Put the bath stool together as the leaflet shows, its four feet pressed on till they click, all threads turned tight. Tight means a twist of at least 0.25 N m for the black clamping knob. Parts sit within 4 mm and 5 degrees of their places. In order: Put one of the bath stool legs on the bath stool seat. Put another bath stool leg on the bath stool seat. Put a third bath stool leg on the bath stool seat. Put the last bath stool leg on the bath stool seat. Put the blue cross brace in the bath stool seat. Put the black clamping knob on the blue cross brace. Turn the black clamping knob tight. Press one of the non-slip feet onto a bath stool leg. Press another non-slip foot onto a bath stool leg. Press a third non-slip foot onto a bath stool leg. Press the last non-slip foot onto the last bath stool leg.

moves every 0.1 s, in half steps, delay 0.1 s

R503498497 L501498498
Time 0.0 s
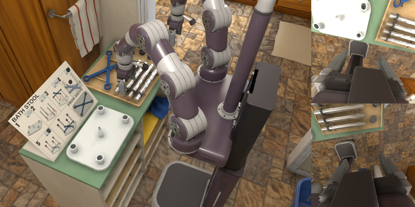C550 R531739548500600499538501592094e551630506 L471745471499600500539500592094e501641428

B501496503
R500498497 B504485512
B507470524
L502500504 B511457535
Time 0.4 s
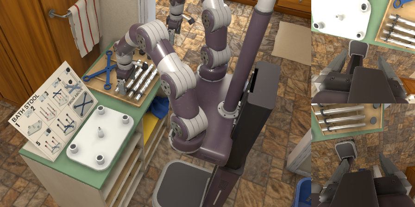C550 R528738549500600500536500593094e551630508 L471745471500600501536500593094e501642430

B513449541
L502500507 B515445545
B514448543
B512455537
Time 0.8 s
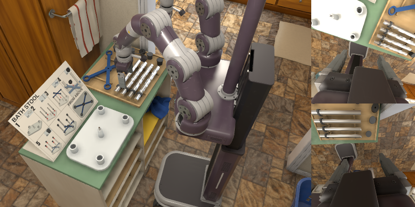C550 R516739568500600499525501597094e544630527 L468745484499600500525500597094e503642443

B509466528
B505481516
hold
hold
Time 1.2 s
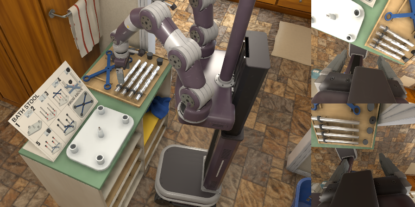C550 R507739577501600499518501598094e537629539 L466746489500600500518500598094e504641453

hold
hold
hold
hold
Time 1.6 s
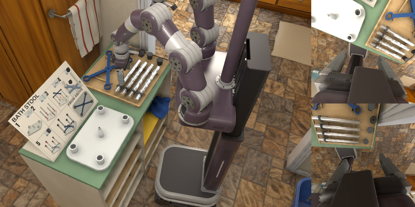C550 R508739576501600499518501598094e537630539 L466745488500600500518500598094e504641453

hold
hold
hold
hold
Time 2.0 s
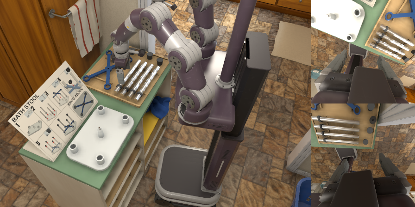C550 R508739576501600499518501598094e537630539 L466745488500600500518500598094e504641453

R498506490494508500500 L502496486
R494518479489518501500 L501492464
R490534457479534500500 L502484433502500504500
R484546439472550499490 L501478406
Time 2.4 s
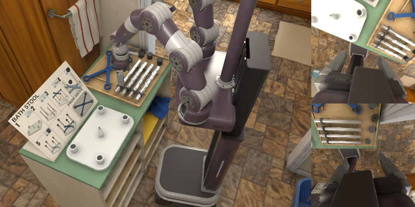C550 R507742574500600493527506596094e536631541 L466745484499600500519500598094e504640451

R477558425467562498500 L502474386500500506500
R474566423465568494460 L503474379500498506500
R473568421467570493460 L503474379500498506500
R473570421468570488482 L502474378496500505500
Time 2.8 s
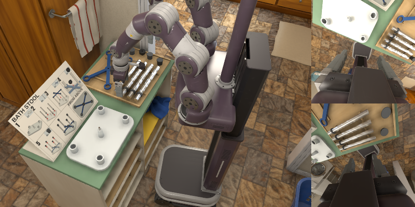C550 R502754559496596471566524571044e529638547 L466740461495600502518499598094e509632438

R471570423470570485500 L502472378495500503500
R471570423473570485500 L503472379
R471574420475572484500 L504474375494498500500
R473572421476572479500 L504474375493498499500
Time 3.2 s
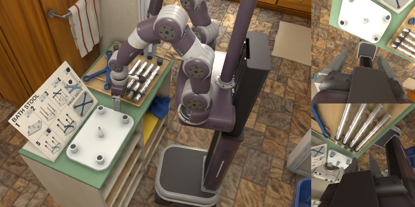C550 R495770543489589456594524525036e519650553 L466734436493600501518500598094e515627425

R473574424477572478500 L503474376493500499500
R471574426478570479500 L503474379493500499500
R475574434480564480500 L503474382493498499500
R480568449485550484500 L503478392494498498500
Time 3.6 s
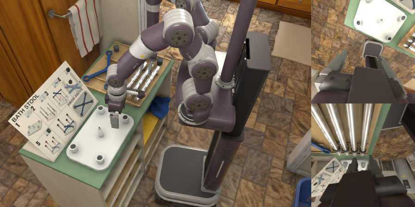C550 R489785527480584450596507474036e508666552 L466729411493600498517503598094e520625416

R489556470492530491500 L503482416494500498500
R496536489498512499500 L503488447
R501516498 L502494476
hold
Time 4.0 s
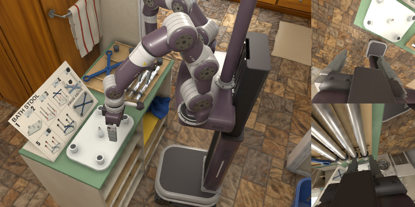C550 R487796522476583450590500456036e503678550 L466727396494600496517505598094e521624412

R502500501 L503498497
R502500501500500500500
R501498498 L501498498
hold
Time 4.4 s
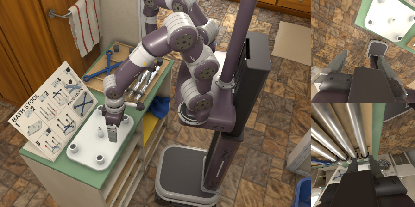C550 R487796522476583450590500456036e503679550 L466726396495600495517506598094e520624411

hold
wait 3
R503498500 L504498498
hold
hold
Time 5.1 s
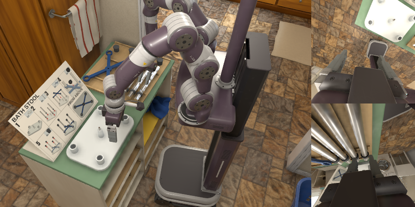C550 R487796522476583450590500456036e503679550 L466726396495600495517506598094e521624411

R503498500 L503498500
hold
R504500501
R508504509
R514512520
R522524532
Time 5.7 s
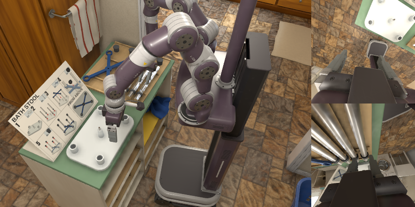C550 R488796523476583450590500456036e504679551 L466726396495600495517506598094e521624411

R527534539
R521542528
R507544511
R502540501
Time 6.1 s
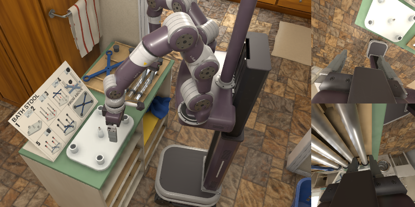C550 R492803529476583449590500456036e507686558 L467726396494600495517506598094e521624411

R501532498
R501518498
hold
hold
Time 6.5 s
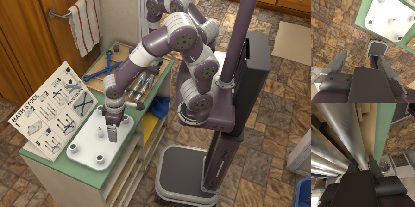C550 R492810529476583449590500456036e507693559 L466726396495600495517506598094e521624411

R502498501500500500464
hold
R501498498
hold
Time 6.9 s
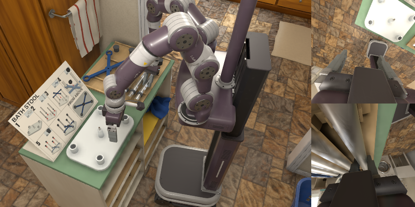C550 R492810529476583449590500456025e507693559 L466726396495600495517506598094e521624411

hold
hold
R501484498
R501466498
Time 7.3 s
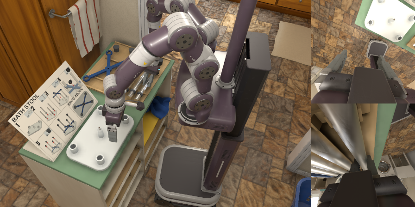C550 R492810529476583450590500456025e507693559 L466726396495600495517506598094e521624411

R497444492503496503500
R490428481505488507500
R470422456511468515500
R448424429519450524500
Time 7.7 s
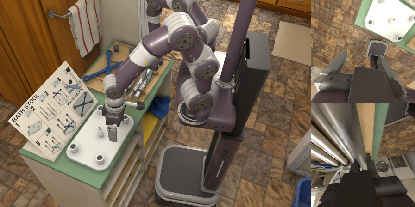C550 R490798527476584451592504462024e507682555 L467726396495600495517506598094e521624411

R435428413524440531500
R432430407524438534500
R429432405523438535500e487440395 Le502500501
R429436405521438537500
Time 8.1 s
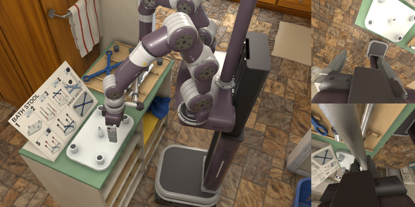C550 R477784510478587457596527506024e502666534 L466726396495600495517506598094e521624411

R426438405520438538500
R424442404519440540500
R423446400517442541500
R421450398519444542500
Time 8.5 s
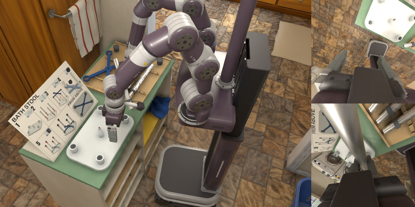C550 R461772490472587459574546549024e502657515 L466726396495600495517506598094e521624412

R420452397519446545500
R418454396519446545500
R418460396519448545500
R417464394519448548500
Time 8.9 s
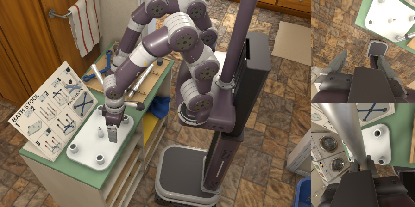C550 R444763469462583459532553578024e504657501 L466726396495600495517506598094e521624412

R418470393520450551500
R419474394521454549500
R418476393522456551500
R416482392521456552500
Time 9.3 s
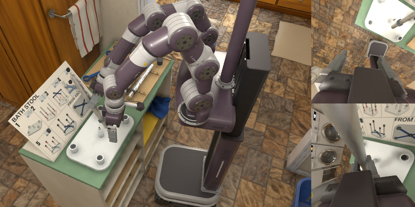C550 R427759447451575456486543589024e502665491 L466726396494600495517506598094e521624412

R416488392523458554500
R419492394523462554500
R426500402521466549500
R435508413519472545500 L503498503
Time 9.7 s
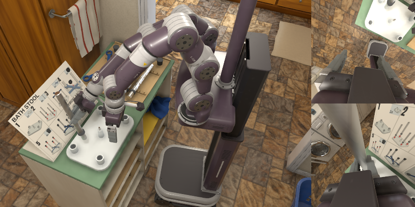C550 R410757424440563451448516584024e498681480 L466726396494600495517506598094e521624412

R459518449511484530500
R486524480
R498516499499498504500
R502504504
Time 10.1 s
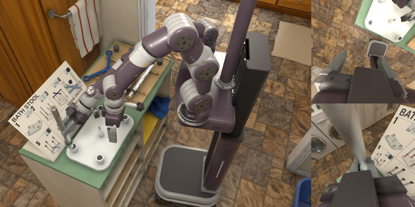C550 R402762415435556449439501579024e495697474 L466726396495600495517506598094e521624412

hold
hold
hold
hold
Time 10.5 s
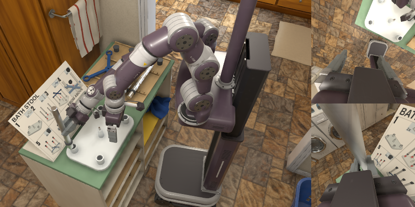C550 R402762415435556449438500579024e495699475 L466726396495600495517506598094e521624412

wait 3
R503496503
R505496504
hold
hold
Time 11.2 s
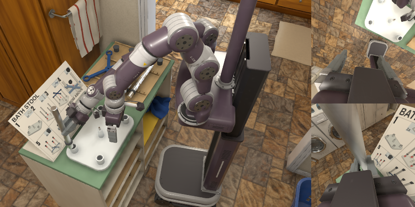C550 R402762415435556449438500579024e495699475 L466726396495600495517506598094e521624412

hold
R505502510
R508508515e505506507
R508512518e503508508
R508514515
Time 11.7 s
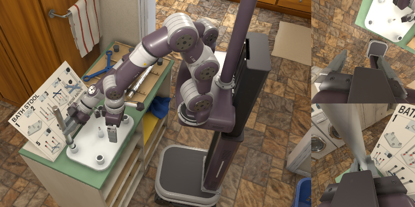C550 R403763417435556449438500579024e495699476 L466726396495600495517506598094e521624412

R507516511
R505518504
R504526501
R503530500
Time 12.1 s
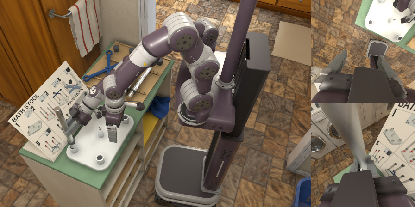C550 R403768418435556449438500579024e496702477 L466726396495600495517506598094e521624412

R504536501500500500500
R503534503
R503528503
R503516503
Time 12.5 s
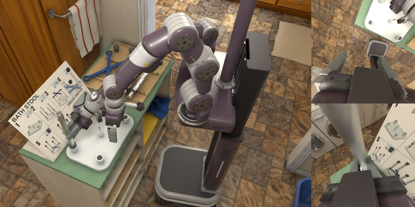C550 R403775418435556449438500579024e496710477 L466726396495600495517506598094e521624412

R504506501
hold
hold
hold
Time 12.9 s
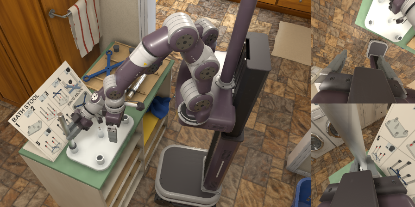C550 R403777418434556449438500579024e496713477 L466726396495600495517506598094e521624412

R503500503500500500521
R503498503
hold
hold
hold
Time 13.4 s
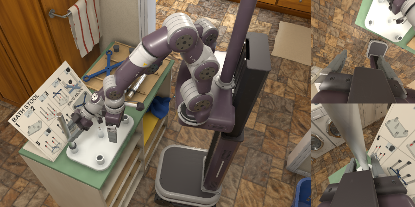C550 R403777418435556449438500579045e496713477 L466726396495600495517506598094e521624412

hold
hold
hold
hold
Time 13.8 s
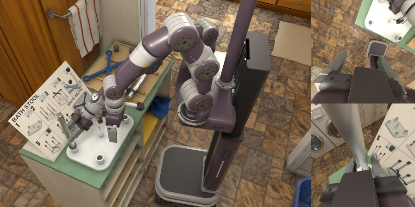C550 R403777418435556449438500579045e496713477 L466726396495600495517506598094e521624412

hold
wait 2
R513488509
R524480521498502499500
R542474541494506492500e529450525 Le498502499
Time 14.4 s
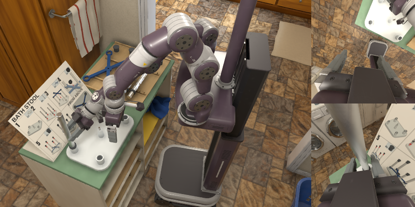C550 R405776419434556449439500579045e497712477 L466726396495600495517506598094e521624412

R557476562489512482500e532428533 Le500504500
R568490587476526466500e530420542 Le500504500
R571512605465540452500
R573522612459546444500
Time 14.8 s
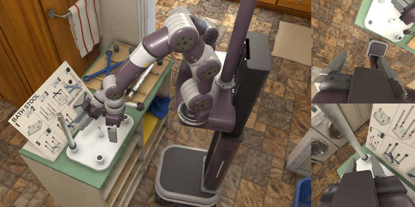C550 R416772433437560450452520585045e504700484 L467726396495600495517505598094e521625412

R573526615458550441491
R573524615461552441500
R574524613463554442500
R575524612464556443500
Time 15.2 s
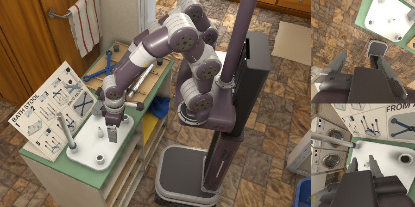C550 R431777456446570453499556583036e507686495 L466726396495600495517506598094e521625412

R575524612464558443500
R574524611466558445500
R574524613467560446500
R575522612469560447500
